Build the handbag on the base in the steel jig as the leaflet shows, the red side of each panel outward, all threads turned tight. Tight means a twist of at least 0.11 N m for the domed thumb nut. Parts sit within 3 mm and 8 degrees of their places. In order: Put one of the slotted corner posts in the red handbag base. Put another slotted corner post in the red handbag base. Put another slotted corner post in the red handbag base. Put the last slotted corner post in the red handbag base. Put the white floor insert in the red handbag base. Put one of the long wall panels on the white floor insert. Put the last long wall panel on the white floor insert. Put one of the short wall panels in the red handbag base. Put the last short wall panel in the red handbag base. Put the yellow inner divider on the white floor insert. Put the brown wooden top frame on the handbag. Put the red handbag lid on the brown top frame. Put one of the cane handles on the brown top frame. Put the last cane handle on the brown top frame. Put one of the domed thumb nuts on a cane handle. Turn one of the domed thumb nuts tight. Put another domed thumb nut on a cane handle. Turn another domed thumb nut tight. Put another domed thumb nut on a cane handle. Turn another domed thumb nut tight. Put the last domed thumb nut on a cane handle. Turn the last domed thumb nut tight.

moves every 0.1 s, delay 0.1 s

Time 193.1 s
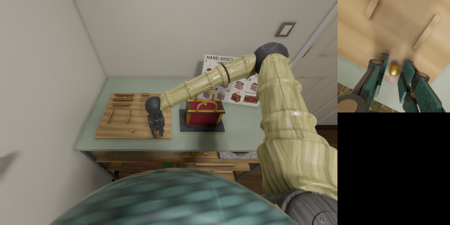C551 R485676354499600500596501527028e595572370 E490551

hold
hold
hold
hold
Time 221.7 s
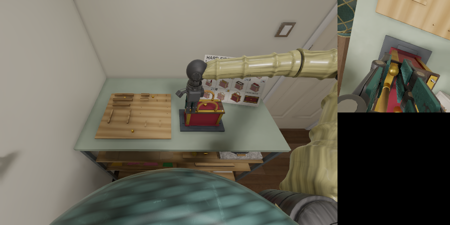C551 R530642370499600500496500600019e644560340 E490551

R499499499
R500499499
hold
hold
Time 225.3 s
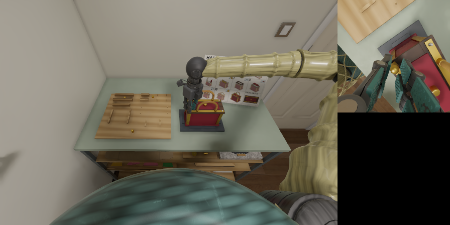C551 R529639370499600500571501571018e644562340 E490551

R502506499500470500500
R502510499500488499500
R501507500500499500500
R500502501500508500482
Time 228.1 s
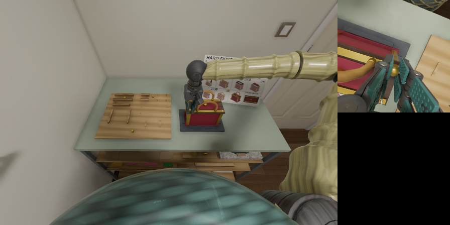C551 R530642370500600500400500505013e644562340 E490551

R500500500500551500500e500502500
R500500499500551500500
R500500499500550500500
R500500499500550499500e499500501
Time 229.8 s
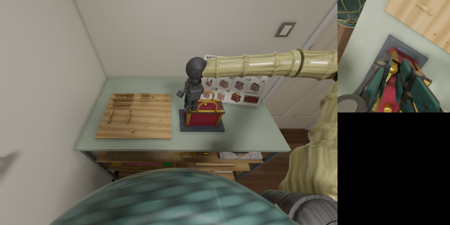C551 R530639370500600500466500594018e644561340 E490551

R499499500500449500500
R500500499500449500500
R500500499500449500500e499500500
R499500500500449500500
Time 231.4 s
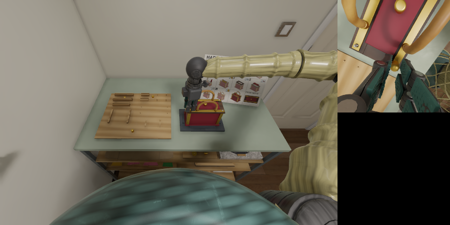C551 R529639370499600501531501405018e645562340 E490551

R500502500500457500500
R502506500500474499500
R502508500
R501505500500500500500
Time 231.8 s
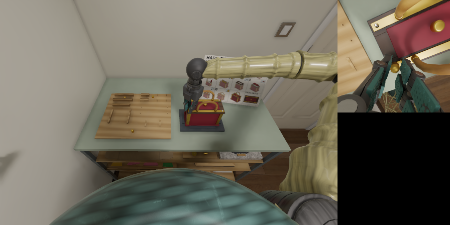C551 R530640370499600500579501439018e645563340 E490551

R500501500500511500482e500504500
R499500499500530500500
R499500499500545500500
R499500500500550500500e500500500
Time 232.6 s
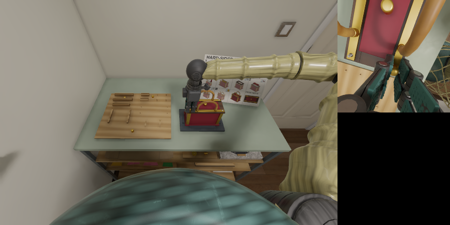C551 R530641370499600500494500400013e645563340 E490551

R499500500501550500500
R499500500500551500500e498499501
R499500500500551500500
R500500500500550500500e500503500
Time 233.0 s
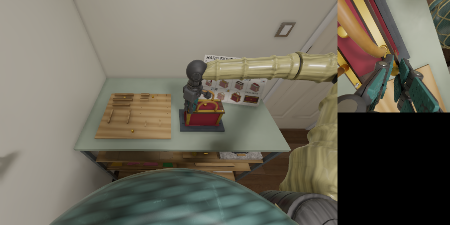C551 R530642370500600501426500433013e645564340 E490551

R500500500500550500500
R500500500500551500500
R499500500500551500500
R499500500500550499500e500501501
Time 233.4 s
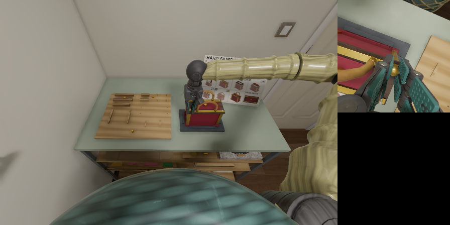C551 R530642370500600500400500503013e645564340 E490551

R499500500500550499500
R500500499500551500500
R500500499500549500500e501500499
R500500499500538500500
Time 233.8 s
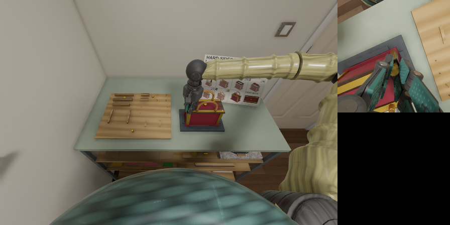C551 R530642370500600500430500572013e644564340 E490551

R499500500500525500500
R500500500500488500500
hold
hold
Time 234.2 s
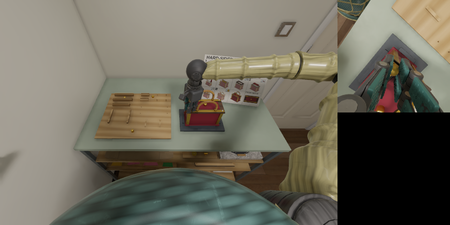C551 R530642370499600500451500587013e645563340 E490551

hold
hold
R500500500500511500500
R500500500500523499500e499502501
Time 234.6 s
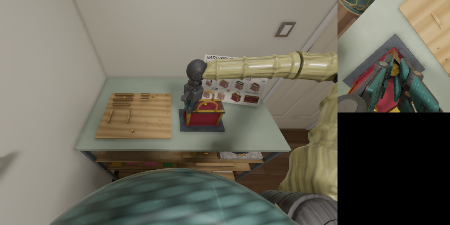C551 R530642370499600500448500585013e645563340 E490551

R500500500500528499500
R500500500500527500500
R500500500500489500500
hold
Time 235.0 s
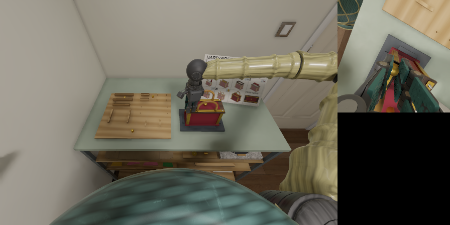C551 R530641370499600500477500597013e645563340 E490551

hold
hold
hold
R500500500500500500510
R500500500500500500505
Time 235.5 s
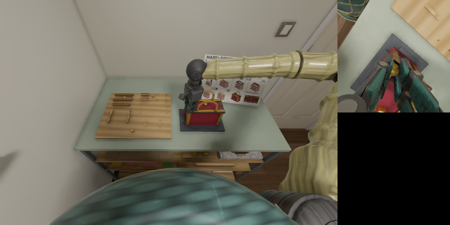C551 R530641370500600500461500592013e644562340 E490551

hold
hold
hold
hold
R499488500
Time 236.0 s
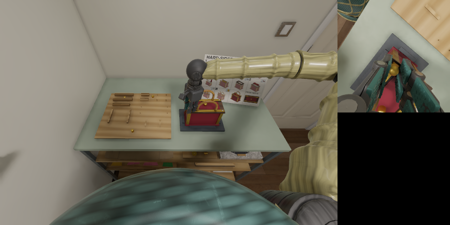C551 R530641370500600500461500592018e644562340 E490551

R499474500e502492497
R498460499500499500500e502488496
R493456499500496500500
R472470497500487500500
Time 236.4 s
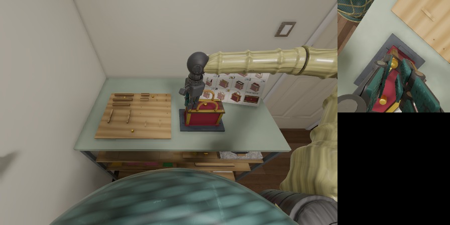C551 R530631370500600500461500592018e645559339 E490551

R449491495500476500526
R437509493500470499500e448497541
R436518492500469500500e444505540
R438522492500469501500e442508537
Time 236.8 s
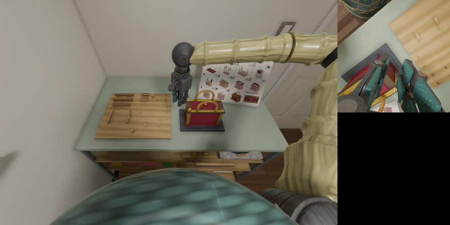C551 R512625368500600500434500575034e630554350 E490551

R438522492500469501500e439509534
R436522492500469501500e438509530
R436522491500469501500e437513526
R437521491501469501500e436513522
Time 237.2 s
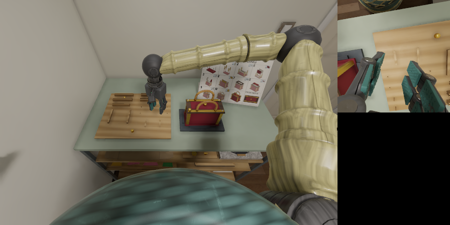C551 R485635364500600500407500537044e602557365 E490551

R439523492501469501500e436514518
R443527493500471501500e442519514
R450532494500476501500e449522510
R465536495501483501500e462522506
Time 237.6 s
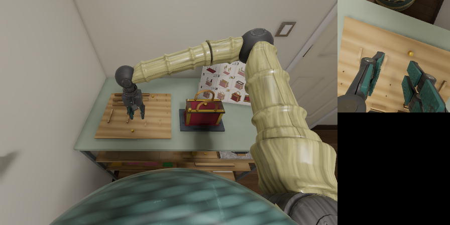C551 R458645361500600500400500492044e575564374 E490551

R480536496501489501500e476522503
R491531498500494501500
R496524500500498501500
R499516501
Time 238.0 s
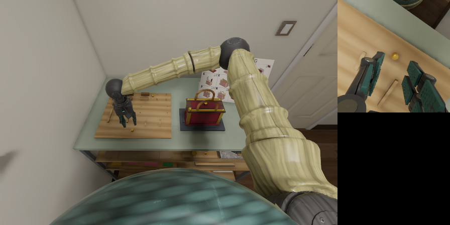C551 R447658359500600500404500473044e562571375 E490551

R500511499
R500507499
R500504500
R500502500
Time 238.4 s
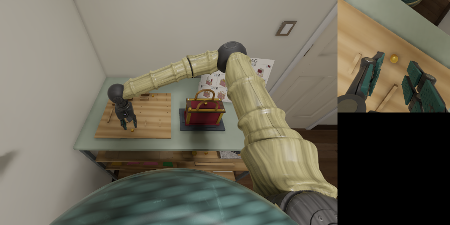C551 R447664360500600500404500473044e561574376 E490551

hold
hold
hold
R500502499500496500484
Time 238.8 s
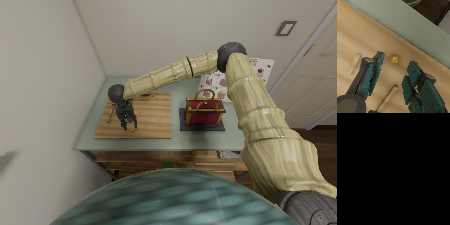C551 R447664360500600500404500473044e561574375 E490551

R500505498500493500500
R501507497500490500500
R501509497500487500500
R501510497500487500500
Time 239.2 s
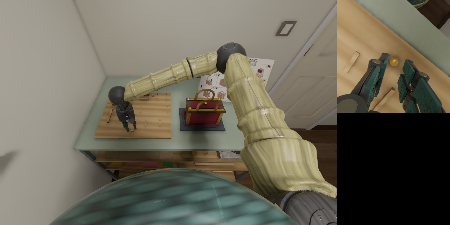C551 R447667359500600500408500461028e561575375 E490551

R501512497500489500500
R501515497500493500500
R500516499
R500510500
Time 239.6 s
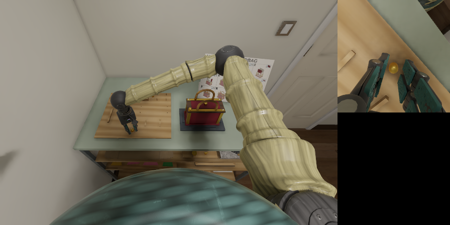C551 R448673358500600500414500449028e560578376 E490551

hold
hold
R500499500500500500472
hold
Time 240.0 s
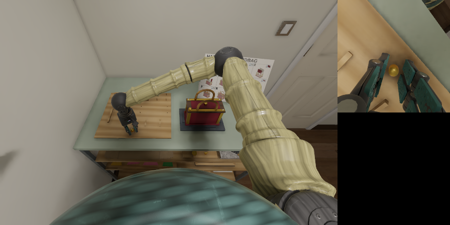C551 R448674358500600500414500449028e560579376 E490551

hold
hold
hold
hold
R500488500
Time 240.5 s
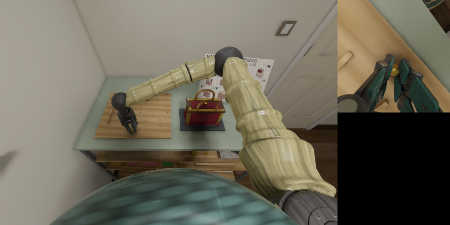C551 R448674358500600500414500449013e560579376 E490551

R501474500500499500500
R505458500500496500500
R511447501500491500500e520470498
R524443503500482500500e532468495
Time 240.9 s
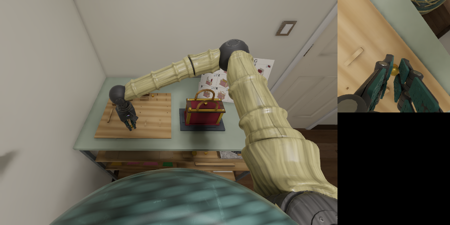C551 R449661358499600500416500445013e563572375 E490551

R536447504500474500500e543470492
R548457505500466499500e554478489
R555466506500459499500
R558475506499457499500
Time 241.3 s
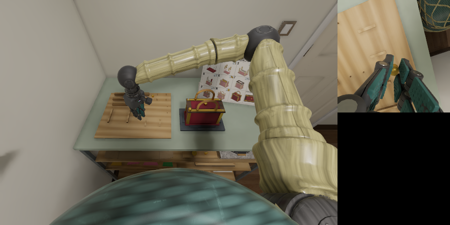C551 R467640360499600501448500415013e581560372 E490551

R559481506499457499500e560496479
R558484506500458499500e560499476
R557485505500458499500e556500474
R555484505500459499500e553501472
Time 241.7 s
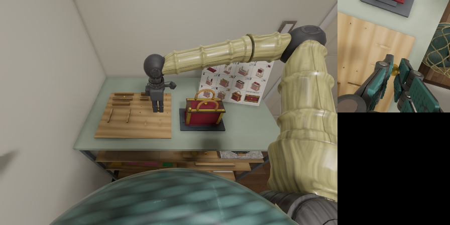C551 R492631362498600501510501400013e608557363 E490551

R554484505500460499500e552501469
R554485505500461499500e551502466
R554486505500461498500e548503465
R554485505500460499500e544504463
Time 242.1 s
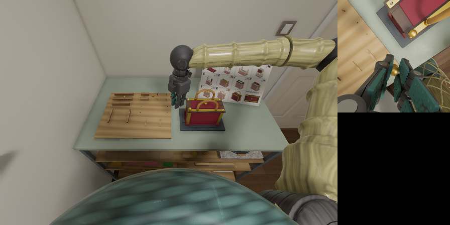C551 R516624364498600501565502424013e632557349 E490551

R553485505500461499500e543505461
R552486505500462499500e540507461
R552486505500462499500e535507461
R551487505500462499500e534508460
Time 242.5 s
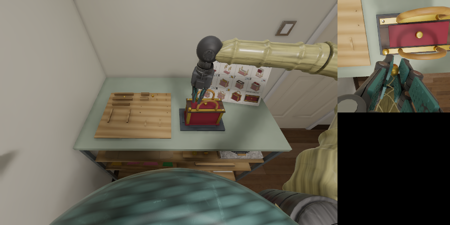C551 R539618367498600501596502473013e652560332 E490551

R551489505501462499500e530509460
R551496505501463499500e528511460
R550506505500463499500e526515461
R545517504500467499500
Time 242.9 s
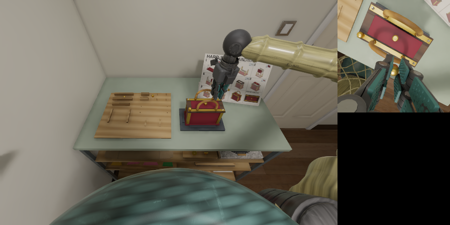C551 R561614369498600501596502529013e666564314 E490551

R533528503500476499500
R521533501501484499500
R511531501501491499500
R505525500500496499500
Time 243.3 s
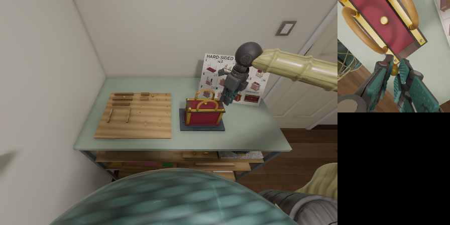C551 R574626370498600501581501559013e673570302 E490551

R502519500
R500514500
R499510499
R499507499
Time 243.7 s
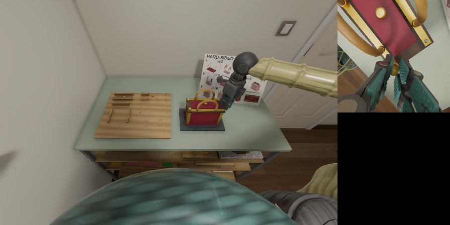C551 R575635370499600501580500561013e673572301 E490551

R500504500
R500502500
hold
hold
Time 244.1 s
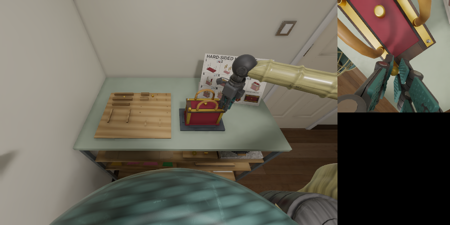C551 R575636370499600501580500560013e674572301 E490551

hold
R499500499500499500500
R499502500
R499504500
R499504500
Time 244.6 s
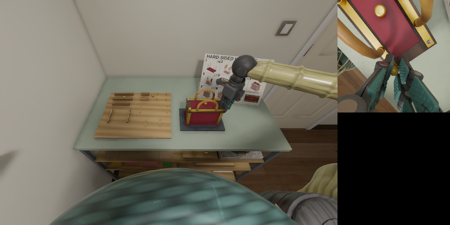C551 R575637371499600501579500561013e674573301 E490551

R500503499
R500503499
R499503500
R499503500
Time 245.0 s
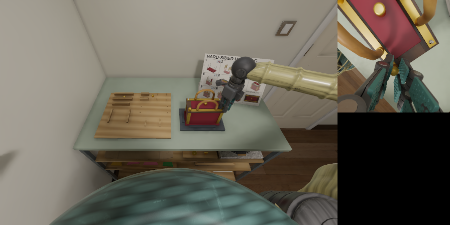C551 R575639370499600501579500561013e674573301 E490551

hold
hold
R499502500500521500500
R499502500500542500500
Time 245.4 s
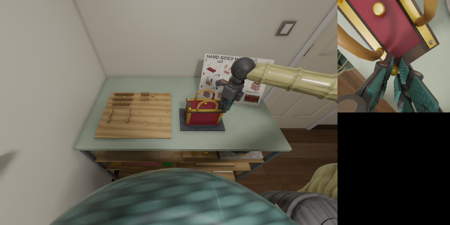C551 R575639370499600501582500558013e674573301 E490551

R499502500500549500500e502504499
R499502500500550501500
R500502500500550501500
R500502500500550500500
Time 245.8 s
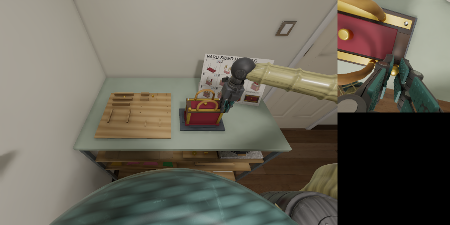C551 R575639371499600501599501488013e674574301 E490551

R499502500499551500500
R499502500499551501500
R499502500500550501500
R499502500500550500500e501503500
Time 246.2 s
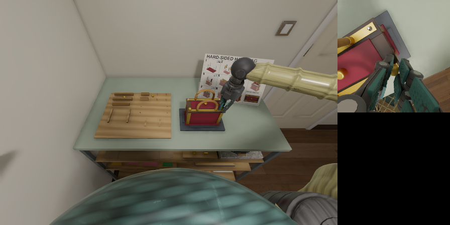C551 R575639371499600501563502423013e673573302 E490551

R500502500500550500500
R500502500500550501500
R499502500499550501500
R499502500499551500500
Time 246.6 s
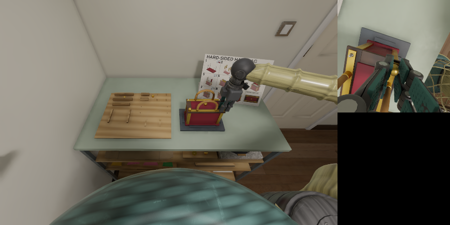C551 R575640371499600501493501400013e674574301 E490551

R499502500500551500500
R499502499500550500500
R500502499500550500500e501505499
R500502500499550501500
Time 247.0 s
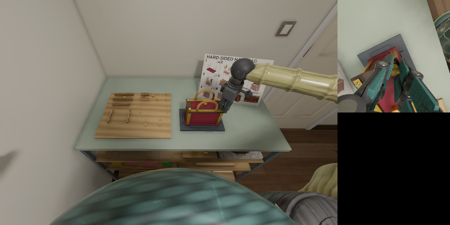C551 R575640371499600501426500432013e674573302 E490551

R499502500499550501500
R499502500500550500500
R499502500500551500500
R499502500500551500500
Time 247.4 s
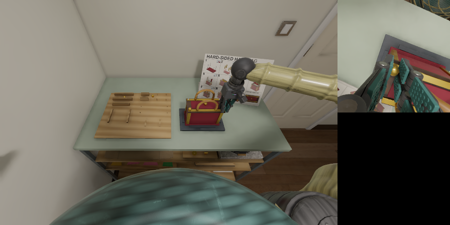C551 R575640371498600501400498502013e674574301 E490551

R499502499500550500500
R499502500499550500500
R499502500499550500500e500502501
R499502500500550501500
